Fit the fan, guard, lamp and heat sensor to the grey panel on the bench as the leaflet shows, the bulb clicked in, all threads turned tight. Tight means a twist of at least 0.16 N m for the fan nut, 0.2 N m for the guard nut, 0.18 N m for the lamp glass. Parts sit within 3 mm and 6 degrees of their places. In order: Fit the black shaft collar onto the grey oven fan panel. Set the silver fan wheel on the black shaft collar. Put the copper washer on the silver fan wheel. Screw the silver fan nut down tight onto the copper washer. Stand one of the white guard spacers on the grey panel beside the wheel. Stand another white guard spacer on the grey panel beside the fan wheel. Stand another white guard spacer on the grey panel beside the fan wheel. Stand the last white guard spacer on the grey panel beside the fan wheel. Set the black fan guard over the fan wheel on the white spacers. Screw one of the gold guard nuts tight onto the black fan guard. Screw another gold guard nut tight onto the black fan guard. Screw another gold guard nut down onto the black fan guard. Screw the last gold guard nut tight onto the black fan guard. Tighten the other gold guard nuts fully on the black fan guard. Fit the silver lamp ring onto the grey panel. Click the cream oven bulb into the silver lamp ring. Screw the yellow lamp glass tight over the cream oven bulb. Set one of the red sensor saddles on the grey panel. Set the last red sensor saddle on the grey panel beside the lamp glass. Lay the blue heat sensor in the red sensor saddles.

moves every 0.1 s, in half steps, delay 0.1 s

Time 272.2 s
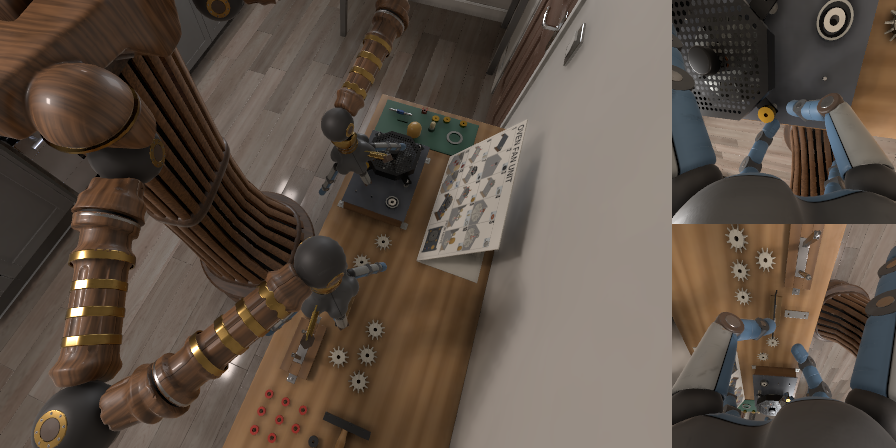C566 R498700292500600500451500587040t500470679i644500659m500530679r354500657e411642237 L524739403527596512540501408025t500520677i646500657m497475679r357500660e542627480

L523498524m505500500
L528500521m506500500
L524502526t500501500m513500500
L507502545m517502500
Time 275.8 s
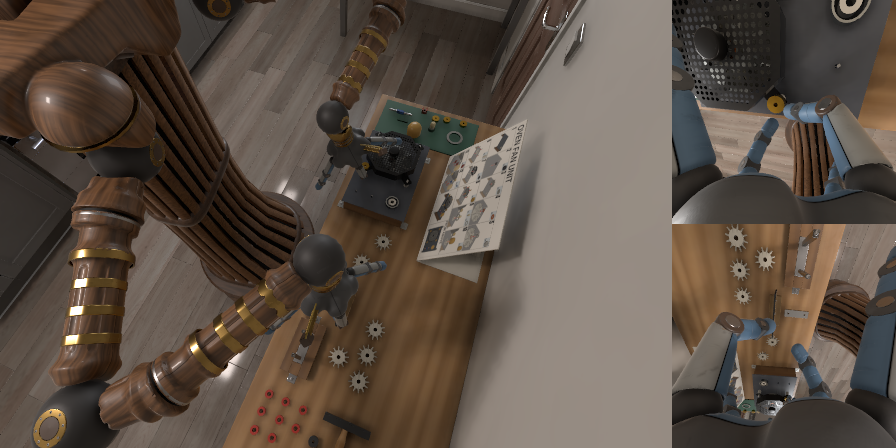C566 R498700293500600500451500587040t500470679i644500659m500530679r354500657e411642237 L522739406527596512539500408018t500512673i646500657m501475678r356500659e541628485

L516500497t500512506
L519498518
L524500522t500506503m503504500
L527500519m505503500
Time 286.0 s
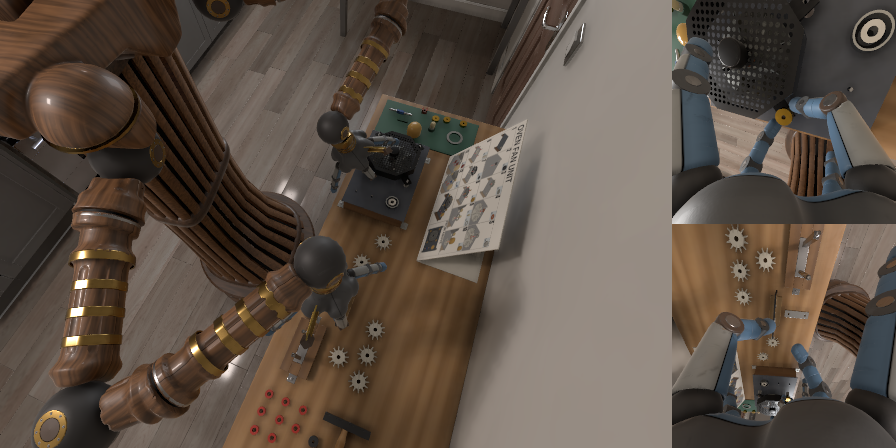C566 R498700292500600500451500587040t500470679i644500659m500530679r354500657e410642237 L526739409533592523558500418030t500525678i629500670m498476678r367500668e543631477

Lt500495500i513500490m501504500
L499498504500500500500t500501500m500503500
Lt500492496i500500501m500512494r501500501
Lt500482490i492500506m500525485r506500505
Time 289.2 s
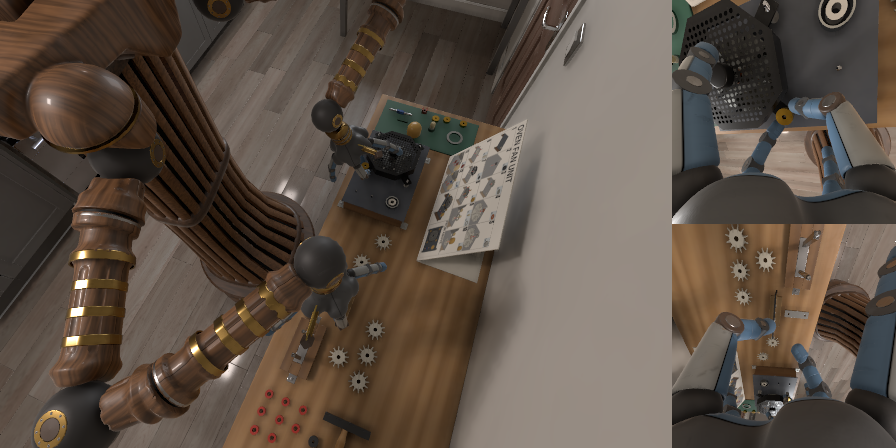C566 R498700292500600500451500587040t500470679i644500659m500530679r354500657e410642237 L526740409540591507518500402024t500523678i616500677m493480676r384500677e541623483

Li510500495m502498501r490500495
Lt500501501i517500491m505497502r483500491
L500500504i517500490m506496502r483500490
Li516500489r484500489
Li515500489m503498501r486500489
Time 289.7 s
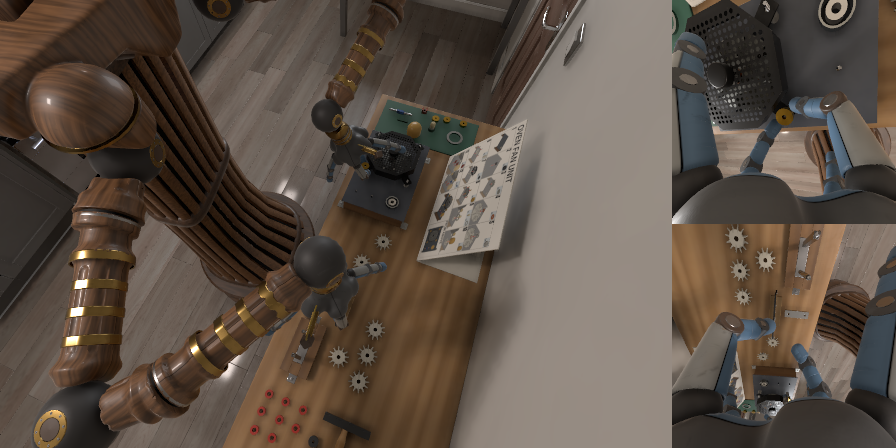C566 R498700292500600500451500587040t500470679i644500659m500530679r354500657e410642237 L526740410540591507518500402029t500525679i632500669m498477678r368500668e541623483

Li512500491r489500491
Li507500494r493500494
L499496502t500502500m500498500r496500497
L499478504i501500499m500498500
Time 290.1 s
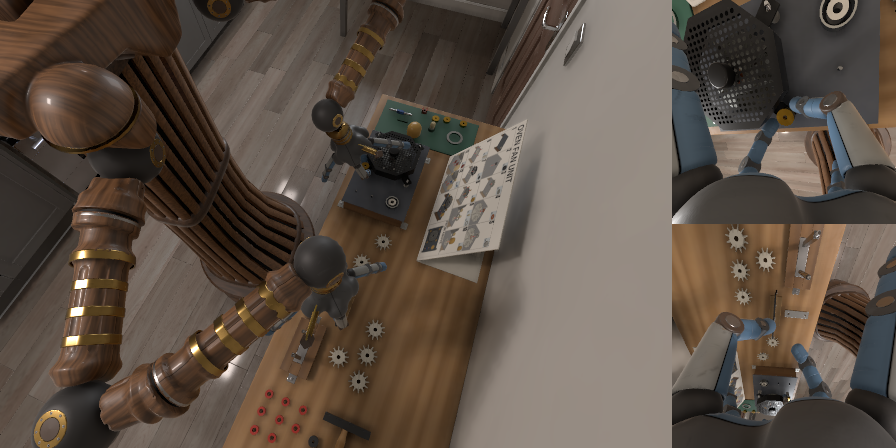C566 R498700292500600500451500587040t500470679i644500659m500530679r354500657e410642237 L526740410540591507518500402030t500525679i645500658m500475679r356500659e541623483

L500456506
L518438520499498504500i503500497
L542430541498496510500i504500496
L566448563497496514500
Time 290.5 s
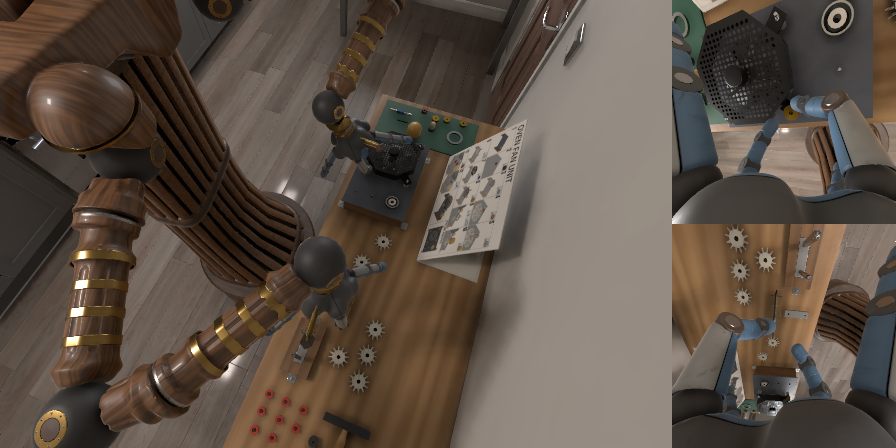C566 R498700292500600500451500587040t500470679i644500659m500530679r354500657e410642237 L528731411539592507518500402034t500527679i643500660m500474679r354500657e539615488

L582478578496496516500
L589496582496496518500
L591498583496496518500
L589496582496496516500
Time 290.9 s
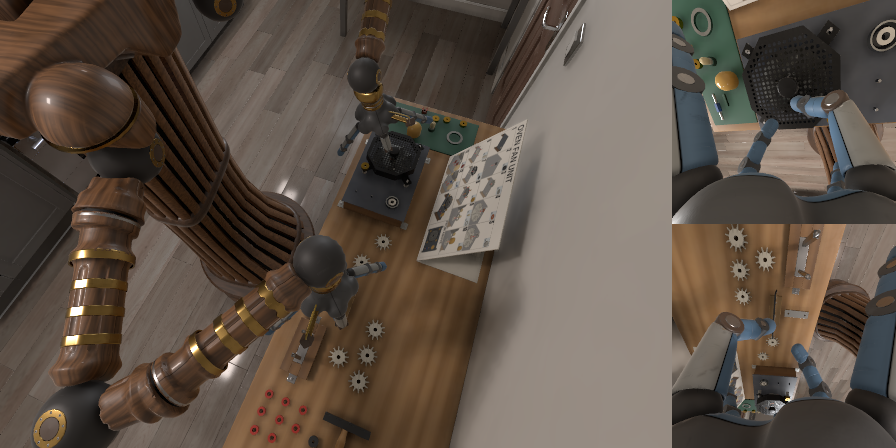C566 R498700293500600500451500587040t500470679i644500659m500530679r354500657e410642237 L547725428525597506521500402034t500527679i642500661m500473679r354500658e527604517

L588498580497496514500
L587498582497496514500
L589498582494496515500
L589500582494496515500
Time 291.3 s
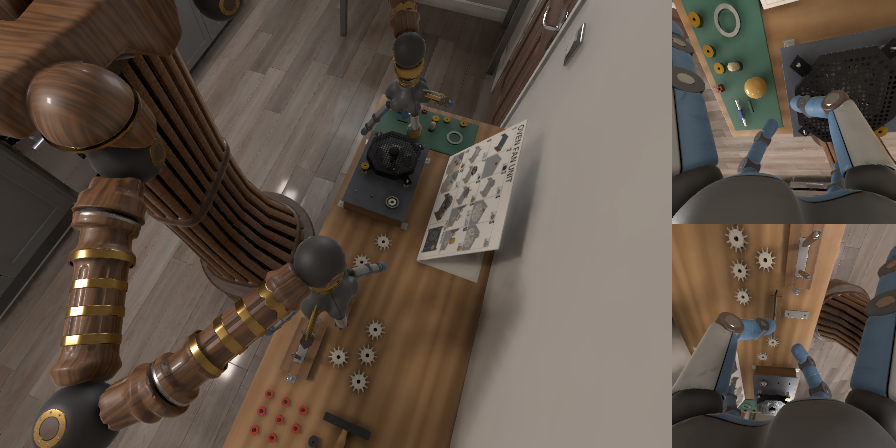C566 R498700292500600500451500587040t500470679i644500659m500530679r354500657e410642237 L566725446513599504524500403034t500527679i642500661m500473679r354500658e519606529

L589500582497496514500
L587506582497496514500
L584516578497496514500
L571540567497496514500
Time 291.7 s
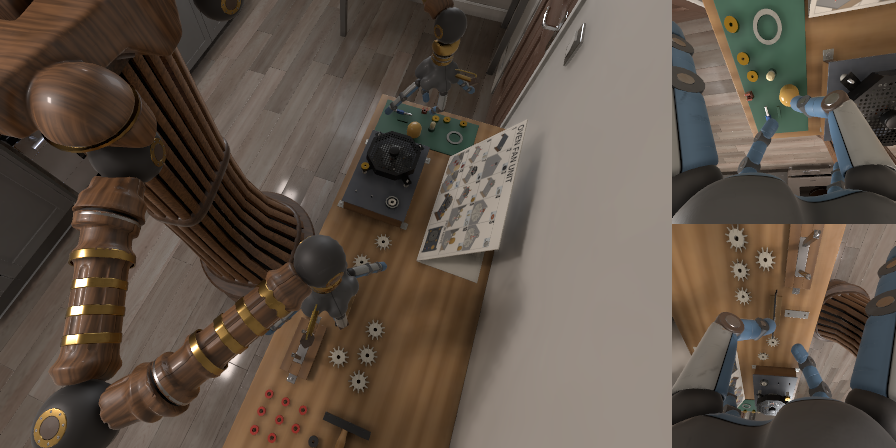C566 R498700293500600500451500587040t500470679i644500659m500530679r354500657e410642237 L583725462502600501527500404034t500527679i642500661m500473679r354500658e518611533

L557560553495496513500
L534570534497496509500
L516566519500496506500
L502550505501498503500
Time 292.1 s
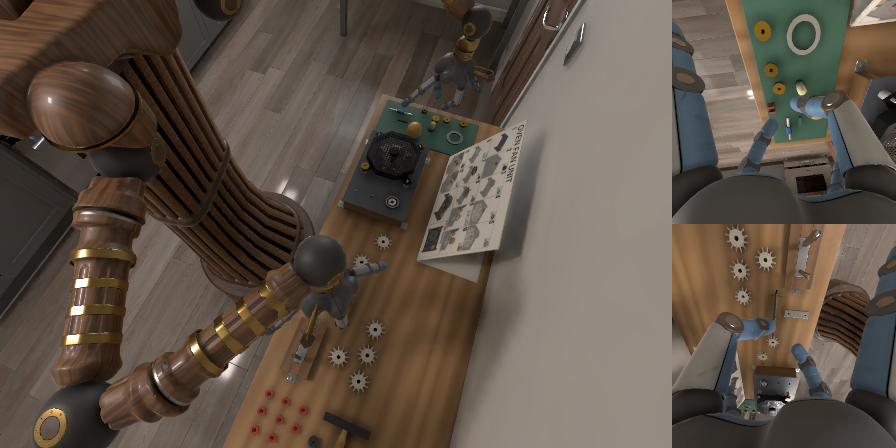C566 R498700293500600500451500587040t500470679i644500659m500530679r354500657e410642237 L596739474490599496530499405034t500527679i642500661m500473679r354500658e523629530

L498532499
L498514499
L498504499
hold
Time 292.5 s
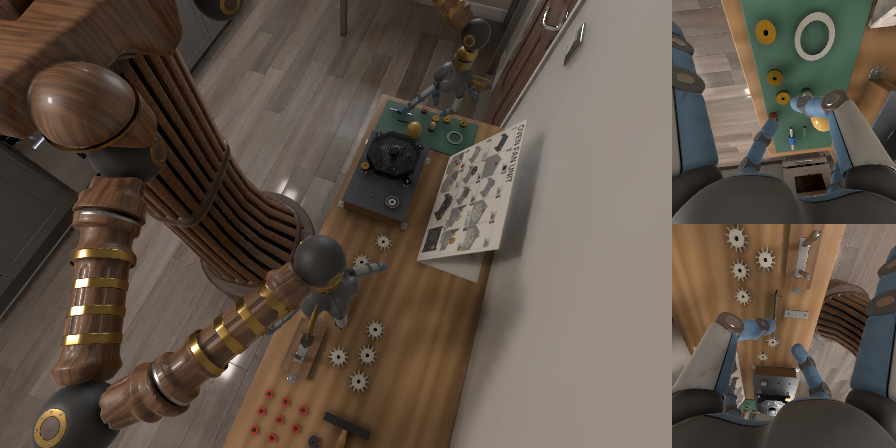C566 R498700293500600500451500587040t500470679i644500659m500530679r354500657e410642237 L596745474490599497531500405034t500527679i642500661m500473679r354500658e524632529

L497500501
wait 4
L498498499
L496498499
hold
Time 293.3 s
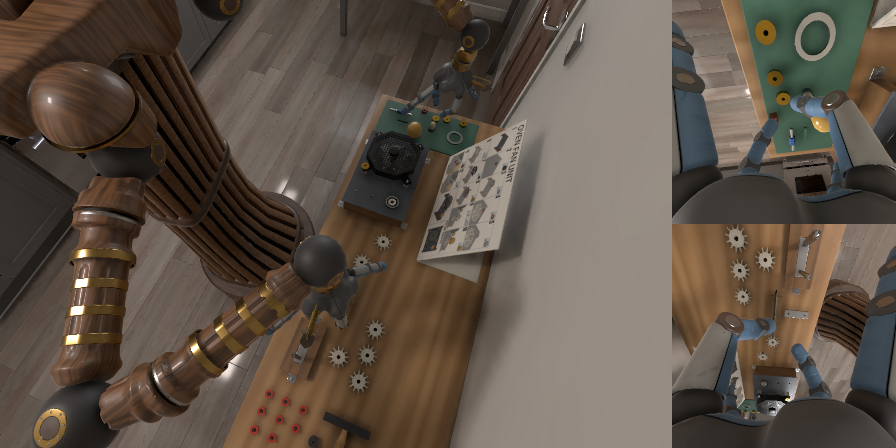C566 R498700293500600500451500587040t500470679i644500659m500530679r354500657e410642237 L596745474490599497531500405034t500527679i642500661m500473679r354500658e524632529

hold
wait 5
L498516499499502502500
L498534499
L498546499
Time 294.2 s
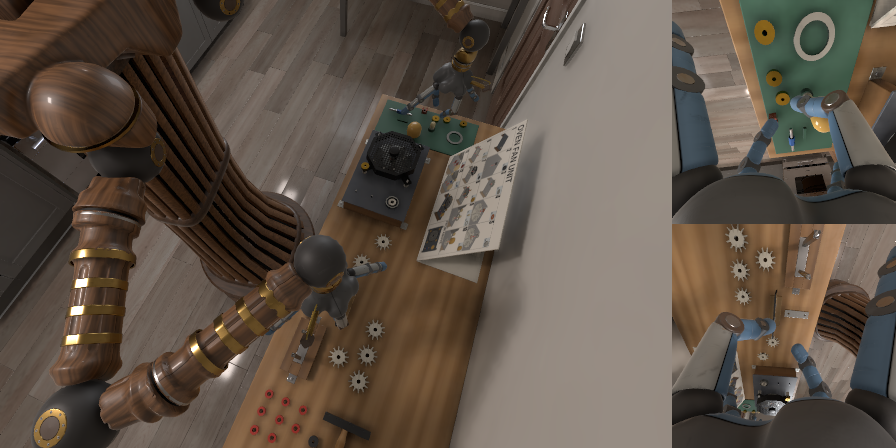C566 R498700293500600500451500587040t500470679i644500659m500530679r354500657e410642237 L596748474489599497530500405034t500527679i642500661m500473679r354500658e525634528

L497544501
L496536500
L497524501
hold
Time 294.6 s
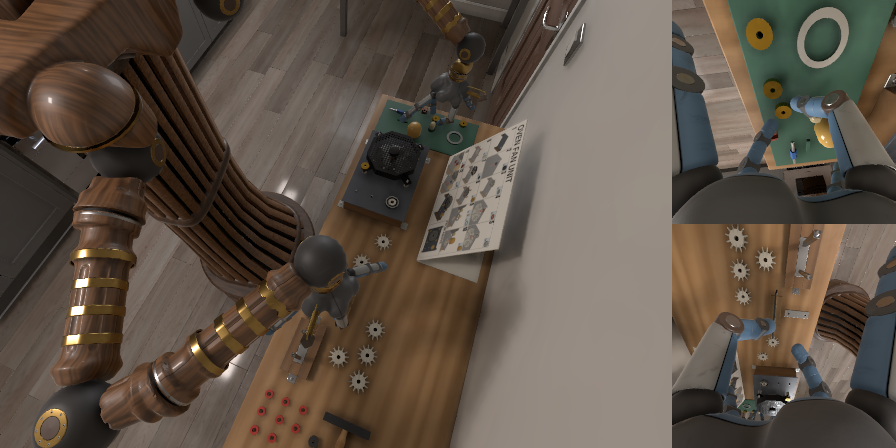C566 R498700293500600500451500587040t500470679i644500659m500530679r354500657e410642237 L596757474489599497530500405034t500527679i642500661m500473679r354500658e525640527

L497502501
hold
Lt500497500i504500497m500502500
Lt500495500m500505500
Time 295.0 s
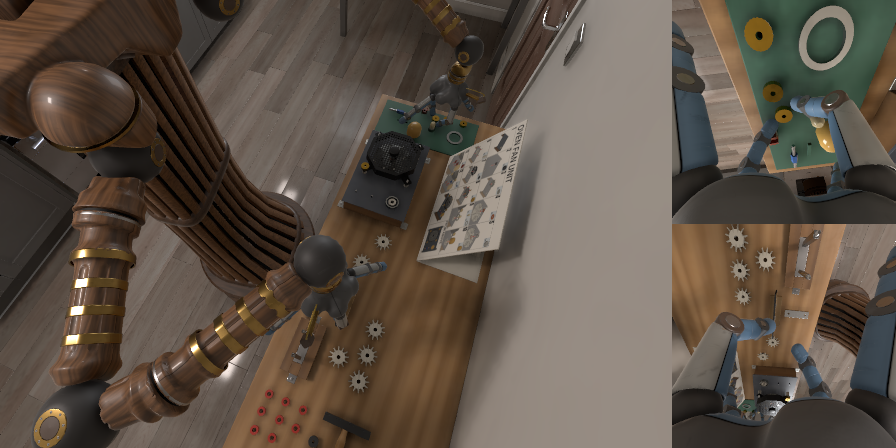C566 R498700293500600500451500587040t500470679i644500659m500530679r354500657e410642237 L596758474489599497530500405034t500527679i642500661m500473679r354500658e525640527

Lt500495500
Lt500495500m500505500
Lt500495500m500505500
Lt500495500m500505500
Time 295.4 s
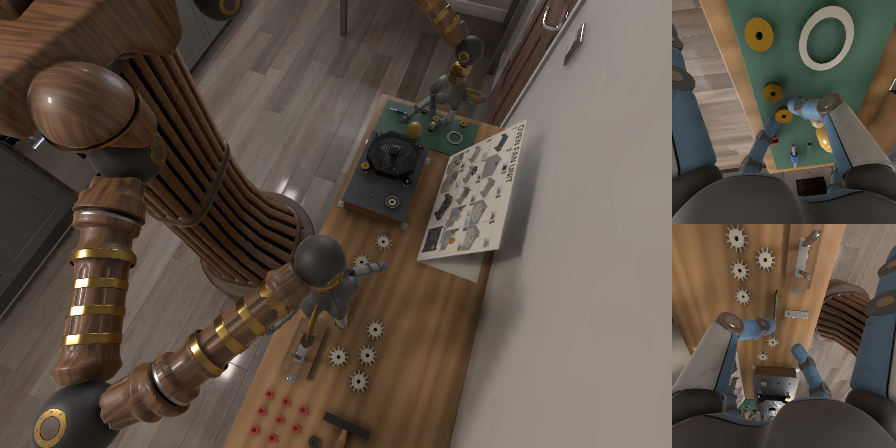C566 R498700293500600500451500587040t500470679i644500659m500530679r354500657e410642237 L596758474489599497530500405023t500521679i646500658m500478679r354500658e525640527

Lt500499499m500502499
Lt500496497i496500504m500507496r504500504
Li493500506r508500506
Lt500494498i493500506m500507497
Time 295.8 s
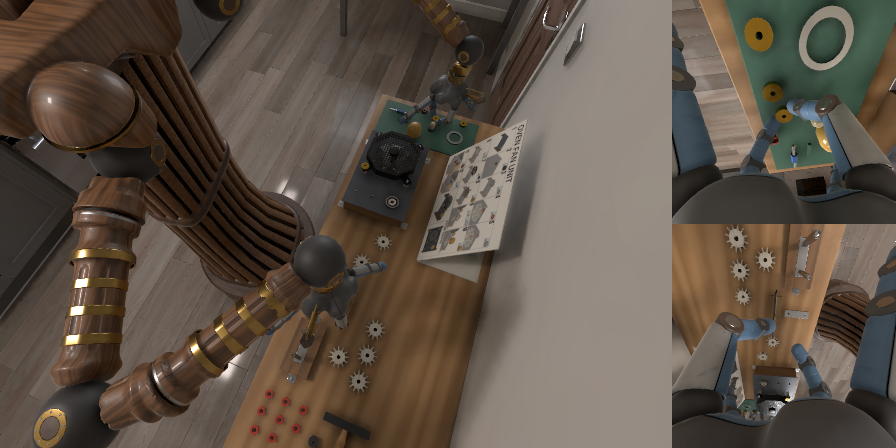C566 R498700293500600500451500587040t500470679i644500659m500530679r354500657e410642237 L596758474489599497530500405020t500520679i645500659m500480679r355500659e525640527

Li493500506r508500506
Li493500505r508500506
hold
L497494501i497500502r508500505
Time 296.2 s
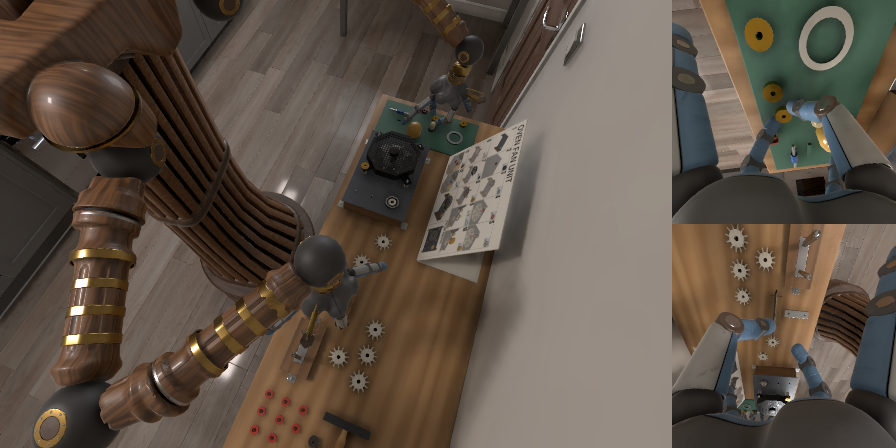C566 R498700293500600500451500587040t500470679i644500659m500530679r354500657e410642237 L596758474489599497530500405020t500519679i634500667m500479679r367500668e525640527

L498472499i496500503
L497446497i495500503r504500503
L489418483499502502500i496500502m500508496r502500501
L479402464499506504500
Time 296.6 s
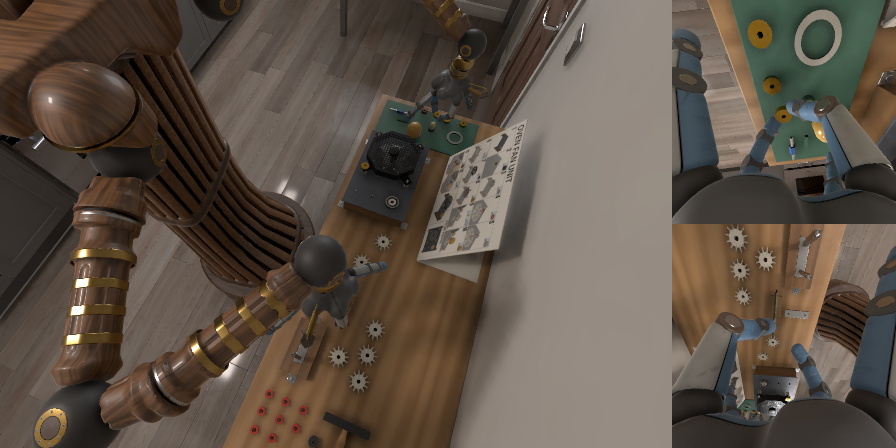C566 R498700293500600500451500587040t500470679i644500659m500530679r354500657e410642237 L596750473489599497530500404020t500519679i630500670m500479679r372500671e525636528

L466414436499506504500i497500501
L454436412499506504500
L447458397499506504500
L446470394499506504500
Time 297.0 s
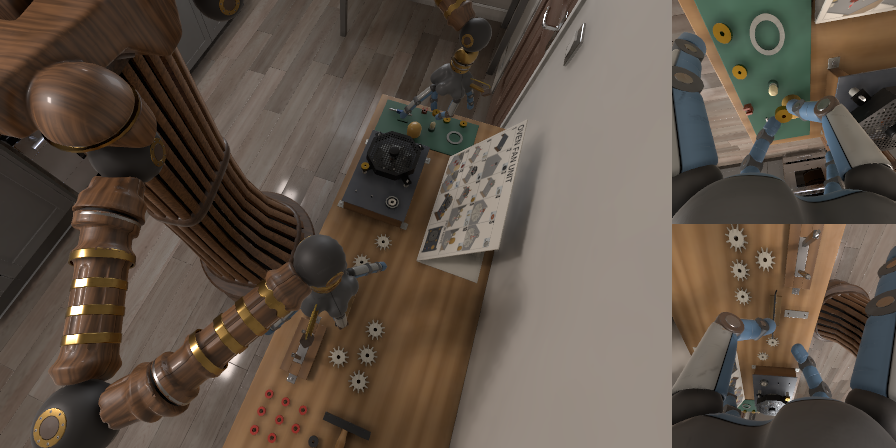C566 R498700293500600500451500587040t500470679i644500659m500530679r354500657e410642237 L586733454487599496525500403020t500519679i626500671m500479679r374500671e526623525

L445478396499506504500
L448480406499506504500
L457494422
L468510443499504502500
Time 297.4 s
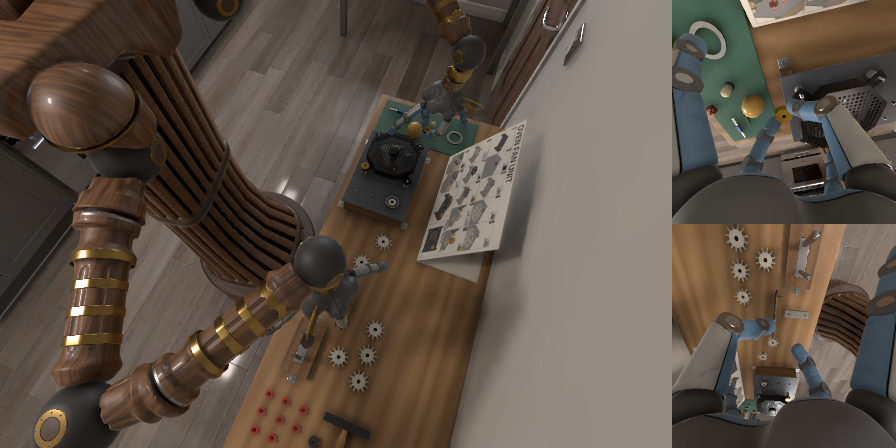C566 R498700292500600500451500587040t500470679i644500659m500530679r354500657e410642237 L577729435485599497521500402020t500519679i626500671m500479679r373500671e530620518

L481520470
L491522490
L497514501
L499504502497500501500
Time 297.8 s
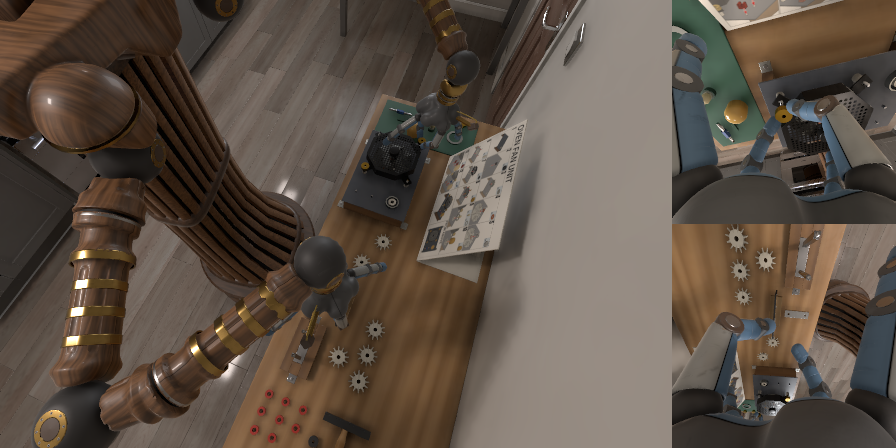C566 R498700292500600500451500587040t500470679i644500659m500530679r354500657e410642237 L573734429484599497520500402020t500519679i626500671m500479679r373500671e532623513

hold
hold
L497500501
L497504503
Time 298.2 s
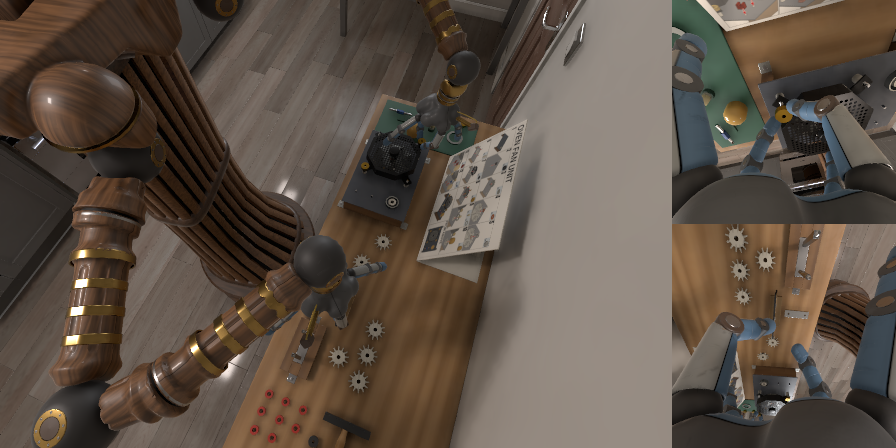C566 R498700292500600500451500587040t500470679i644500659m500530679r354500657e410642237 L574734429484599496520500402020t500519679i626500671m500479679r373500671e532624513

L499508504
L499510504
L497510501
L497510501
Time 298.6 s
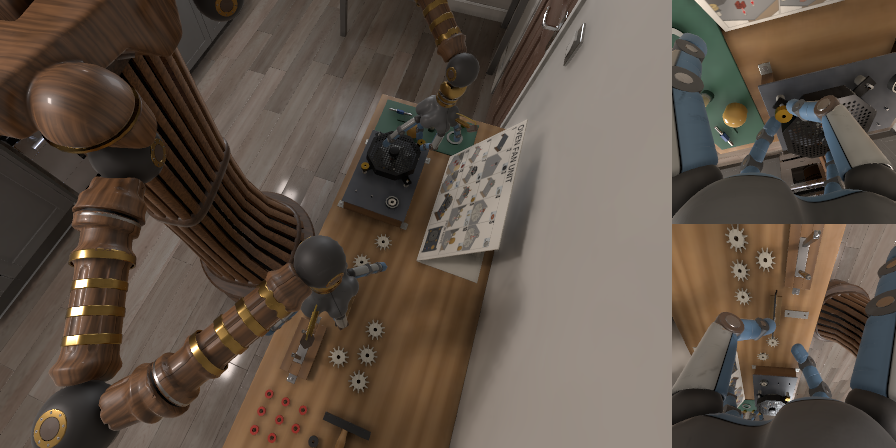C566 R498700293500600500451500587040t500470679i644500659m500530679r354500657e410642237 L574736429484599496520500402020t500519679i626500671m500479679r373500671e533625513

L499510502
L499510504
L497506503
hold
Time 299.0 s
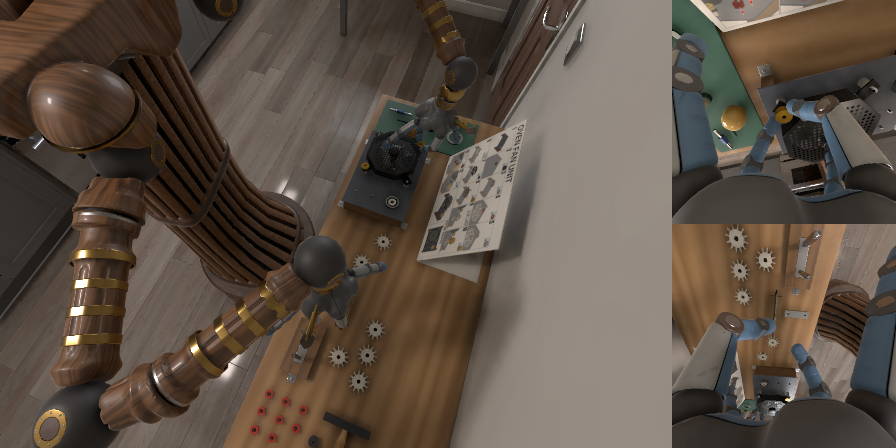C566 R498700292500600500451500587040t500470679i644500659m500530679r354500657e410642237 L573738429484599496520500402019t500519679i626500671m500480679r373500671e533626513

hold
L499498502
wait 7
Lt500496498m500505498
Lt500499499m500502499
Lt500501500m500499500
Lt500501500m500499500
Lt500502500m500498500
Lt500502500m500498500
Lt500504500m500496500
Lt500504500i505500497r495500497
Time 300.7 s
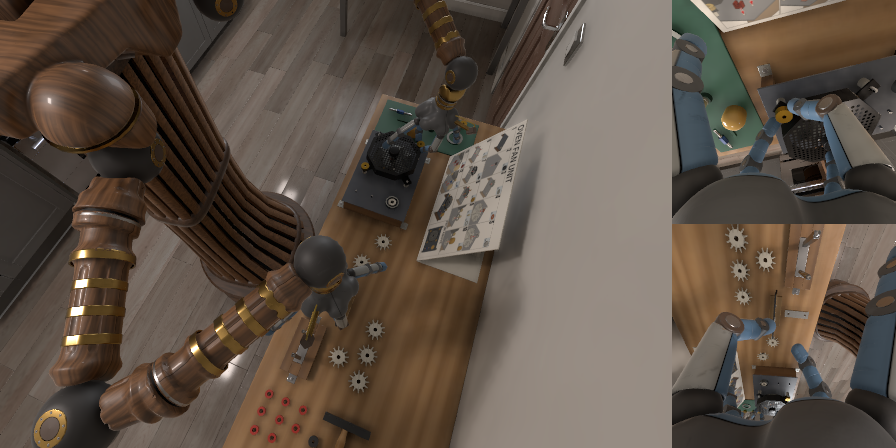C566 R498700292500600500451500587040t500470679i644500659m500530679r354500657e410642237 L574738429484599496520500402025t500522680i626500671m500477679r373500671e533626513

Li511500493m500499500r488500493
Li515500490r487500491
L498498499t500500499i514500490r488500491
L497500486499492504500
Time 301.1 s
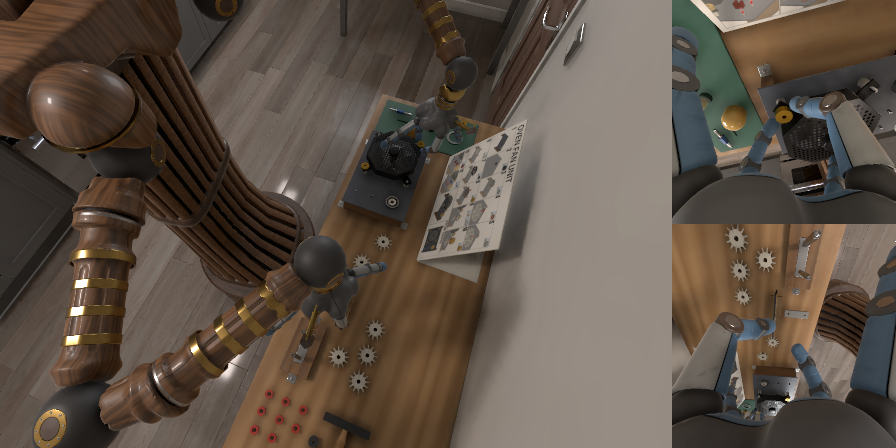C566 R498700292500600500451500587040t500470679i644500659m500530679r354500657e410642237 L574738429484599496520500402031t500525680i635500666m500475679r362500665e533626513

L497502473499486508500i505500496r496500497
L503502480498482512500i503500498m500501499
L509502493496482511500m499506497r495500496
L518502503494482511500m499510496r495500496
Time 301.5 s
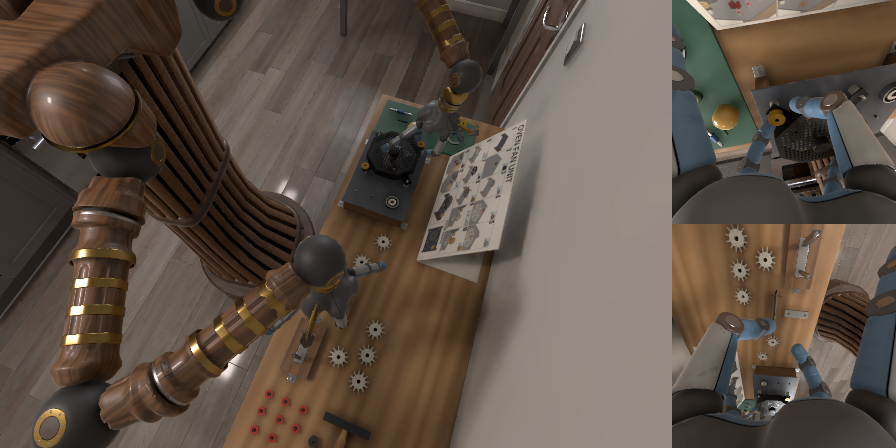C566 R498700293500600500451500587040t500470679i644500659m500530679r354500657e410642237 L574738426478597494530501405038t500525679i645500658m501467682r359500662e534629510

L526502505495484509500m500512495r496500496
L529500502496490505500m502513495
L526500505497496501500m503515494
L502498535m501515494
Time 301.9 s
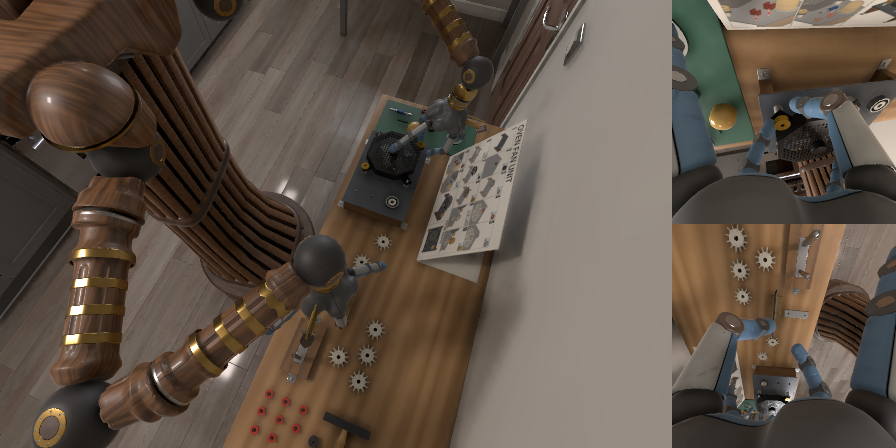C566 R498700293500600500451500587040t500470679i644500659m500530679r354500657e410642237 L579738427473596489539500408034t500525679i646500658m500471680r355500659e535633509

L475498567m500510496
L470498557m500498501
L476498519m500494503
L480500490m500493503
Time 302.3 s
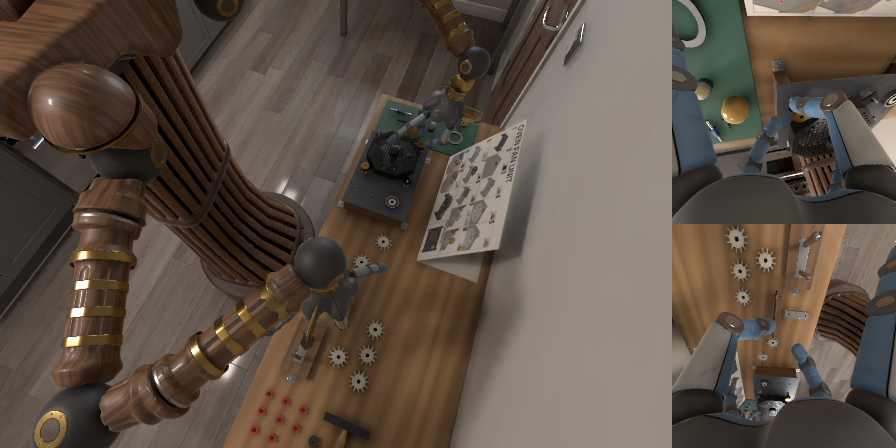C566 R498700292500600500451500587040t500470679i644500659m500530679r354500657e410642237 L576738436474596489539500408023t500525678i646500658m500482676r355500658e531631518

L475500480501500503500t500499500
L466500477
L459500478
L475500465t500494498
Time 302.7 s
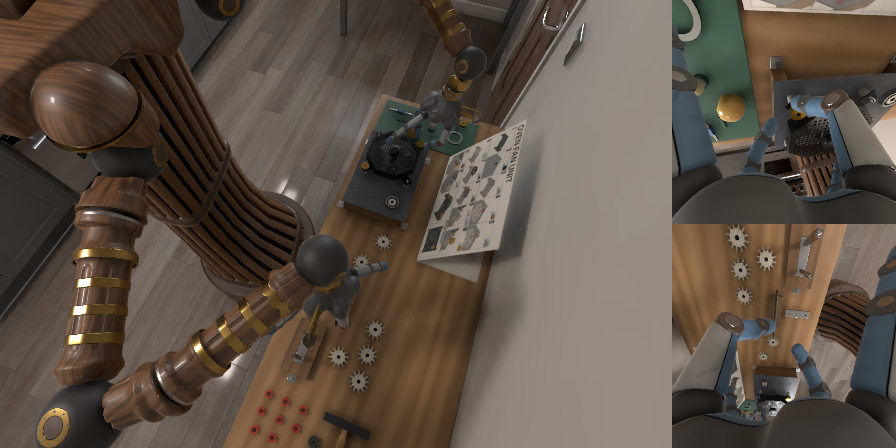C566 R499700293500600500451500587040t500470679i644500659m500530679r354500657e410642237 L574738434474596488541500409034t500530681i646500658m500476678r355500658e531630518

L506500451t500491497
L521500461
L520502486t500499500
L525502503t500501500
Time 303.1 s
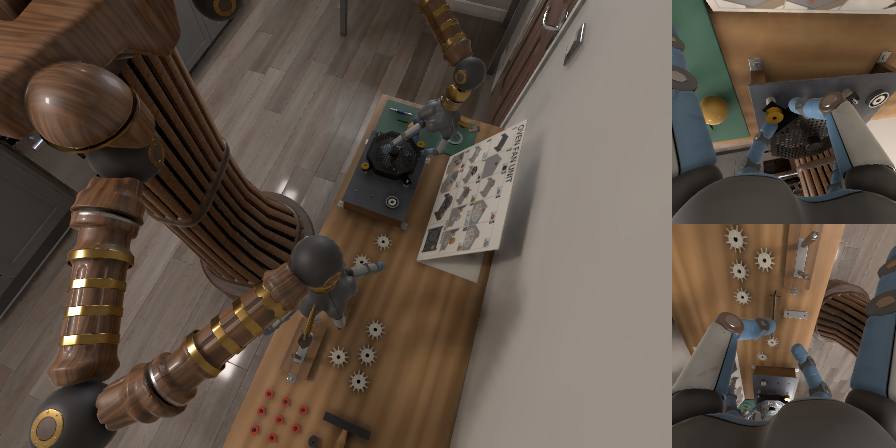C566 R498700293500600500451500587040t500470679i644500659m500530679r354500657e410642237 L573738426473596489540501408034t500523678i646500658m498470681r355500658e534632511

L529502509m504508498r499500500
L531500507t500502500m505511496
L526500505m506514495
L502498535m505515494
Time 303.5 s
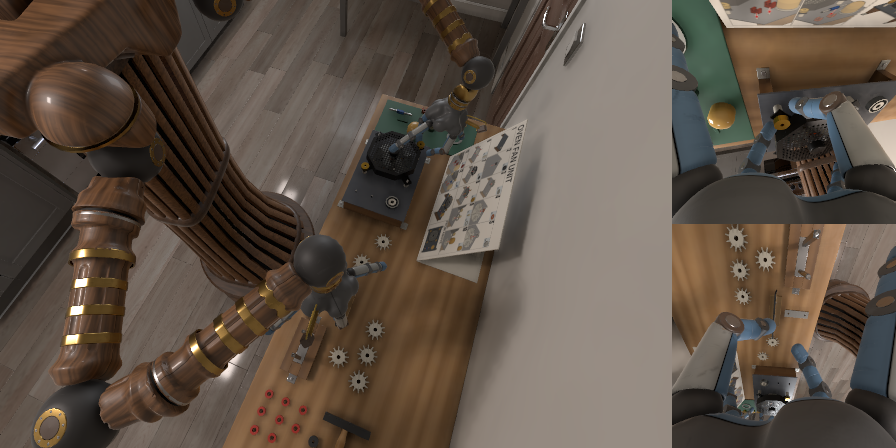C566 R498700293500600500451500587040t500470679i644500659m500530679r354500657e410642237 L579738427472595489540501408036t500524678i646500658m499469681r354500657e535633509

L477498568m504512495
L470498557m501501500
L476496519m498496502
L478498490m498494502
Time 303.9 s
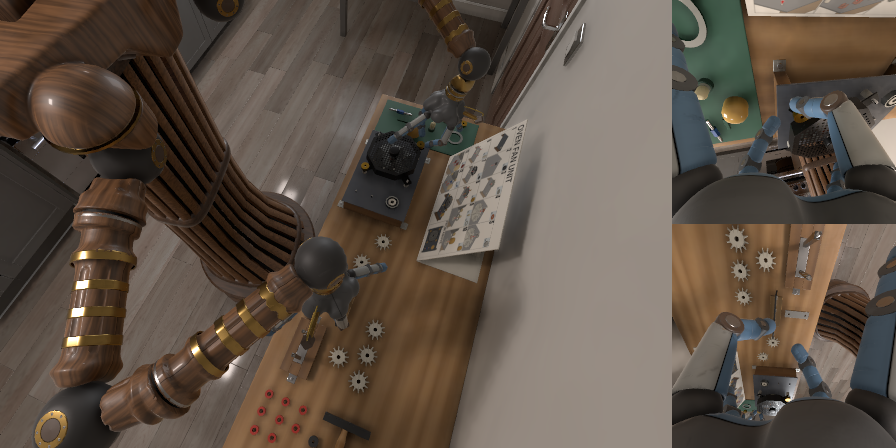C566 R498700293500600500451500587040t500470679i644500659m500530679r354500657e410642237 L576738436473596489540500408025t500525679i646500658m502481677r354500657e531631518

L474500479t500499500m498496502
L465500479t500498500
L460500481
L481502470t500491497
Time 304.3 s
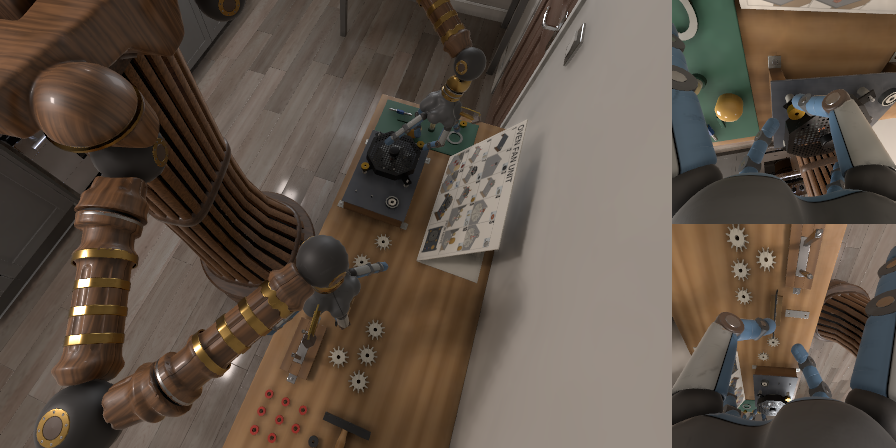C566 R499700292500600500451500587040t500470679i644500659m500530679r354500657e410642237 L573738432474596488540500409037t500532681i646500658m500475679r354500657e531630518

L510500450t500490497
L521500461t500495498
L519502488t500501500
L523502502m501505498
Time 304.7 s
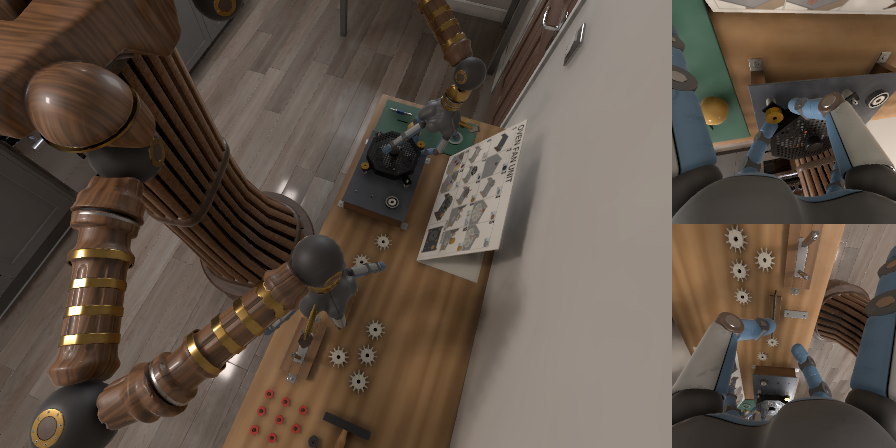C566 R498700293500600500451500587040t500470679i644500659m500530679r354500657e410642237 L573738426473596489540501408032t500522678i646500658m499471681r354500657e534632511

L526500505m505508497
L521500506m506510496
Lm507514494
Lm507516493
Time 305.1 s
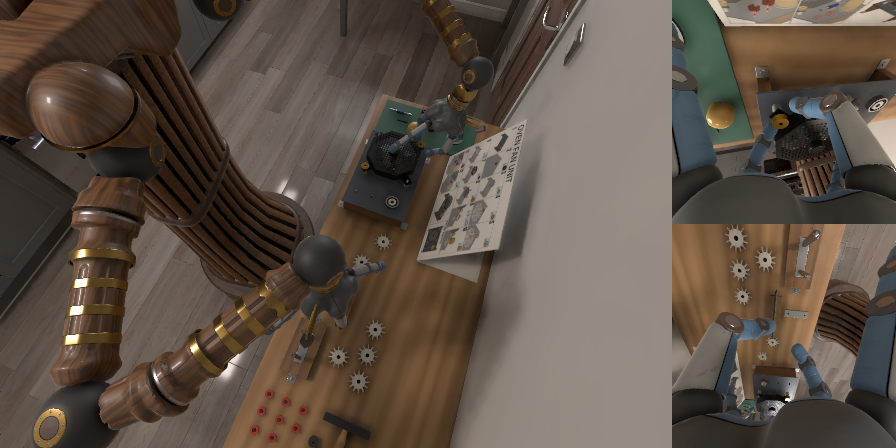C566 R498700293500600500451500587040t500470679i644500659m500530679r354500657e410642237 L577738427472595489540501408039t500524679i646500658m495466682r354500657e535633510

Lm507517493
Lm505517493
Lm501514494
L506496500
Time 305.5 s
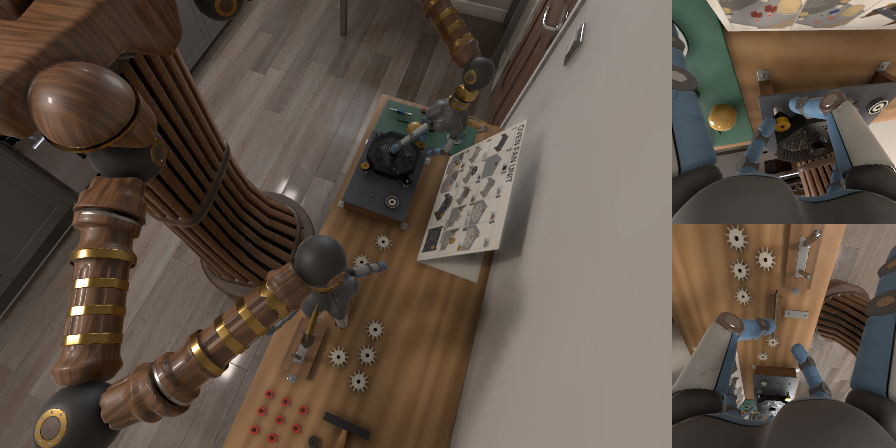C566 R498700293500600500451500587040t500470679i644500659m500530679r354500657e410642237 L578739427473596489539501408029t500524679i646500658m506476678r354500657e535633509

L515496506m498507497
L500498534m496501500
L477500568m496493504
L469500559m496491504
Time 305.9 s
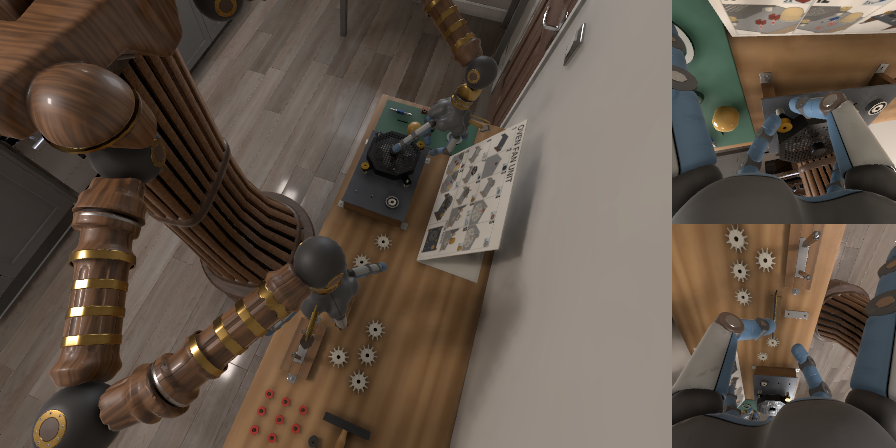C566 R498700292500600500451500587040t500470679i644500659m500530679r354500657e410642237 L580738429473596489539501408020t500524679i646500658m504485674r354500657e534633511

L476498523m498492504
L479498492
L475500480m499498501
L465500479
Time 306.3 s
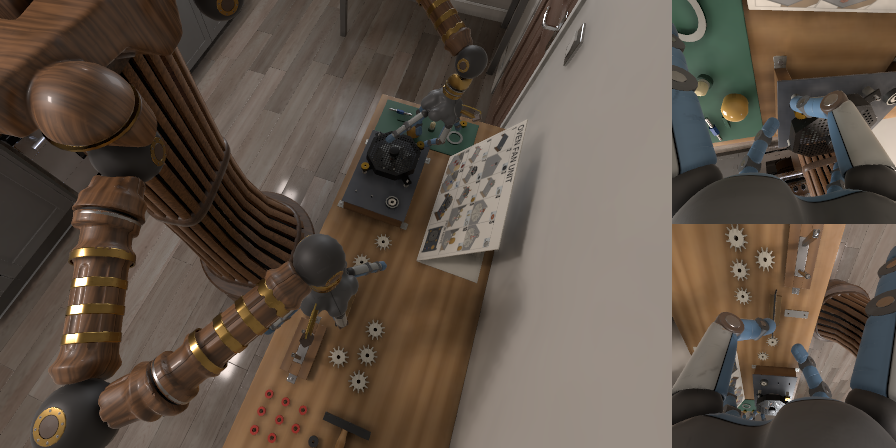C566 R498700293500600500451500587040t500470679i644500659m500530679r354500657e410642237 L576738436474596489540500409030t500525679i646500658m501476679r354500657e531631518

L459498478
L470500465
L502500449t500491497
L520500458
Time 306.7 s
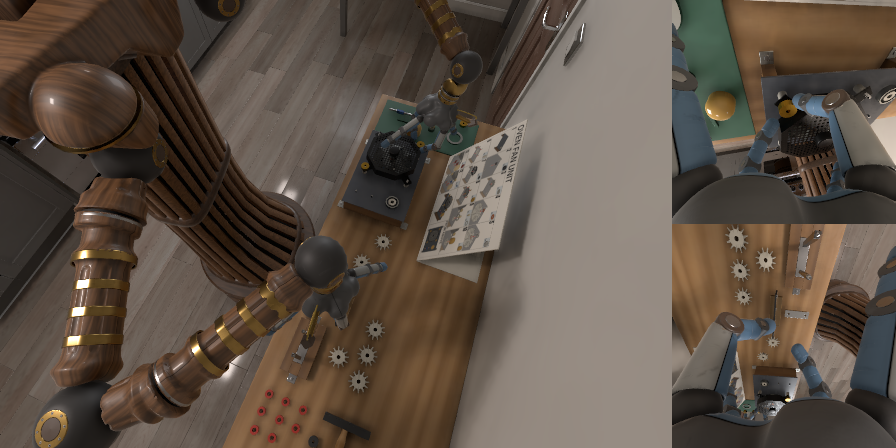C566 R498700292500600500451500587040t500470679i644500659m500530679r354500657e410642237 L571738430474596489540500408033t500528680i646500658m500476679r354500657e532631516

L521502484t500499500
L523502502t500501500
L527502508m504508497
L531500507t500501500m506510496
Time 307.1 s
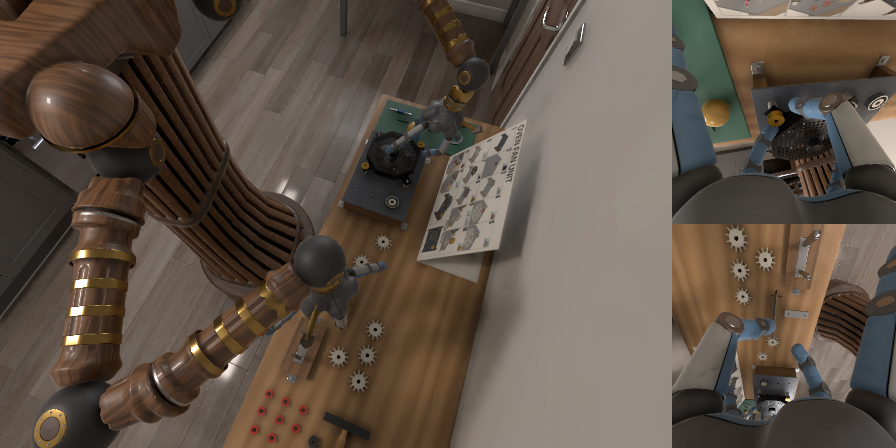C566 R498700293500600500451500587040t500470679i644500659m500530679r354500657e410642237 L576738426472595489540501408038t500524679i646500658m493467681r354500657e534633510

L528500504m506514495
L506500530m506515494
L477498566m504512495
L469498561m502502500
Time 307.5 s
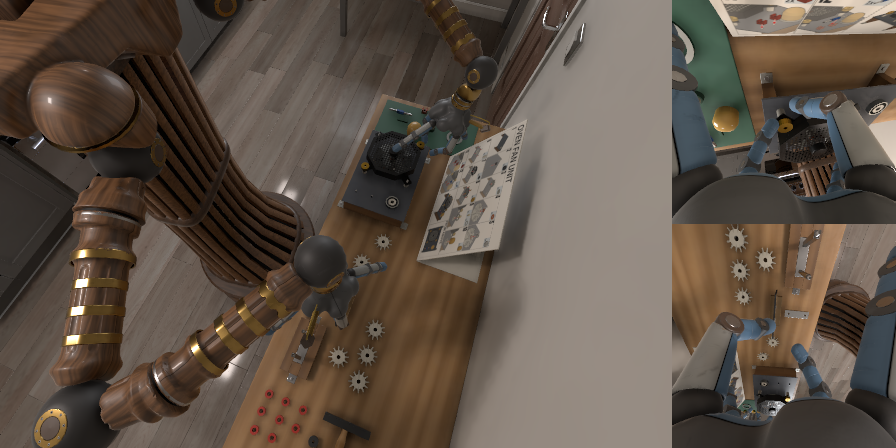C566 R498700292500600500451500587040t500470679i644500659m500530679r354500657e410642237 L579739431473596489539501408026t500525679i646500658m501479677r354500657e532632515

L475496523m499496502
L479498492m498494503
L475500480
L466500477
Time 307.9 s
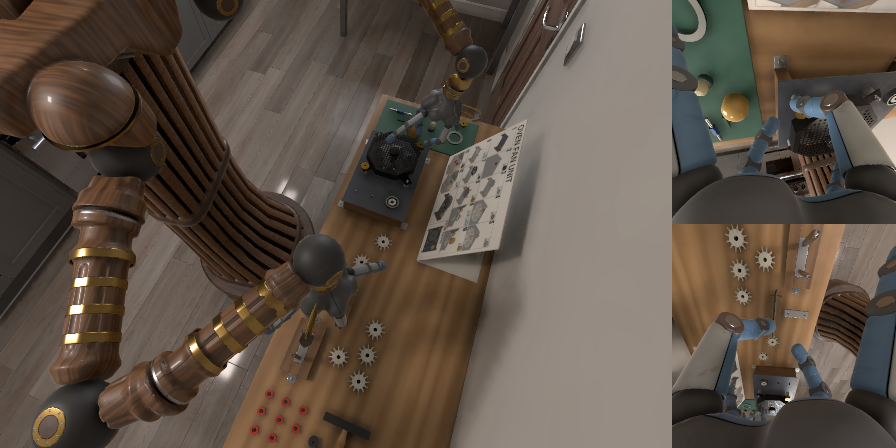C566 R498700293500600500451500587040t500470679i644500659m500530679r354500657e410642237 L576738436474596489540500408028t500526679i646500658m501478678r354500657e531631518

L458500480
L475500469t500493498
L507500452t500491497
L522500459t500494498
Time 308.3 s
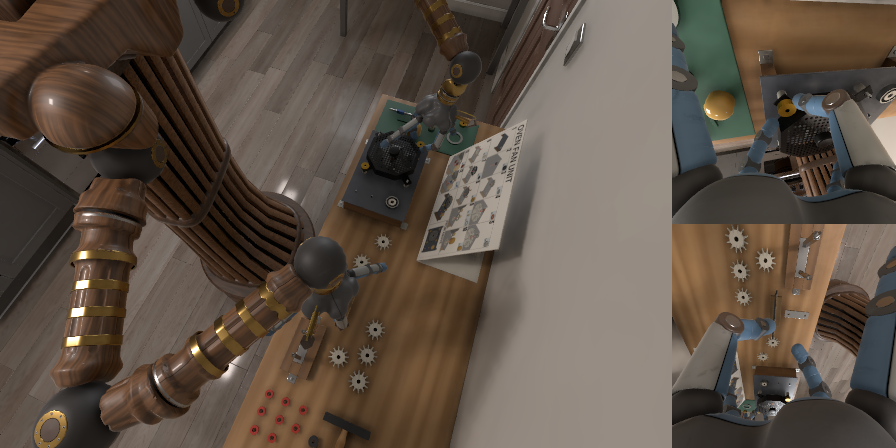C566 R497700292500600500451500587040t500470679i644500659m500530679r354500657e410642237 L571738429473596489540500408031t500526679i646500658m501475679r354500657e533632513

L520502486t500499500
L523502502t500501500m501505498
L528502506m504508497
L531500507t500502500m505511496
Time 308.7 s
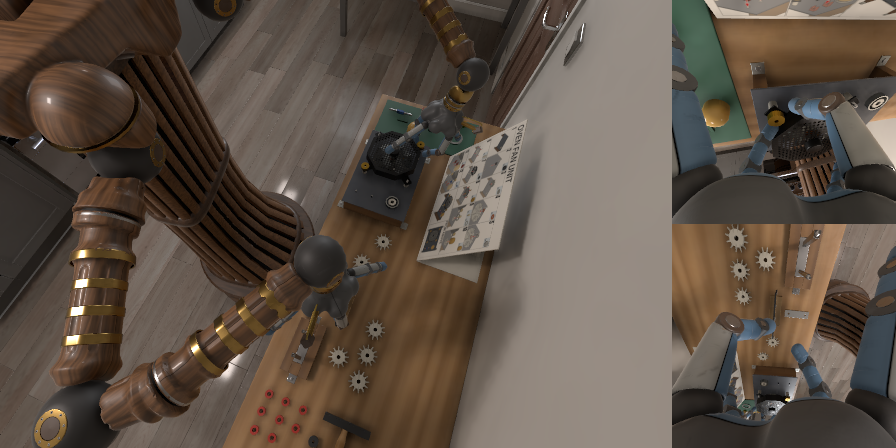C566 R498700293500600500451500587040t500470679i644500659m500530679r354500657e410642237 L576738426472595489540501408037t500523679i646500658m493467682r354500657e534633510

L528500506m506514495
L505500532m506515494
L477498566m504512495
L469496559m502502499
